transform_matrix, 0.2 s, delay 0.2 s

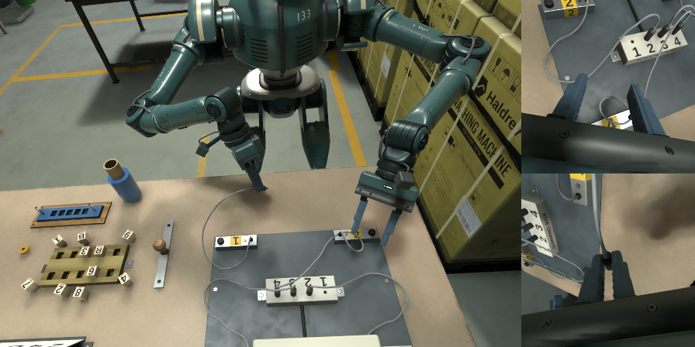R 501 -86 919, 37 27 -89, -85 -29 -45, 11. L 643 147 910, 59 -36 -72, -49 -87 3, 50. Base. Camera 956 -38 1493, -65 -5 -76, 2 100 -9
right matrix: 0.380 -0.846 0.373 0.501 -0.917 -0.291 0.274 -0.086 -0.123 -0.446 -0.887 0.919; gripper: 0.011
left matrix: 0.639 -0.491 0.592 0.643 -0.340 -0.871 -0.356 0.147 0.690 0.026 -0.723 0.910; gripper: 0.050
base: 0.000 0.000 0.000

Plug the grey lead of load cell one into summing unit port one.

right matrix: 0.565 -0.679 0.469 0.527 -0.821 -0.521 0.235 -0.074 0.084 -0.517 -0.852 0.944; gripper: 0.000
left matrix: 0.673 -0.490 0.554 0.637 -0.358 -0.871 -0.336 0.182 0.648 0.028 -0.762 0.914
